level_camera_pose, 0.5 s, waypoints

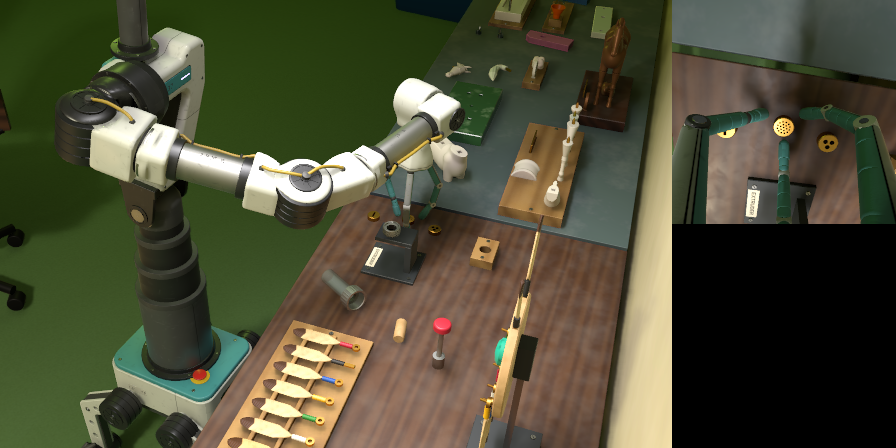R 165 1076 1421, 0 100 0, 75 0 -67, 46, tips 0 -29 199, 26 15 199, -26 15 199. Base. Camera 1088, 0 61 79, 100 0 0
R541769605500600500575500433046t500500500i500500500m500500500 B500500500

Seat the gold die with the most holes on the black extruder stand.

R541769605500600500575500433036t500505500i495497501m505497501
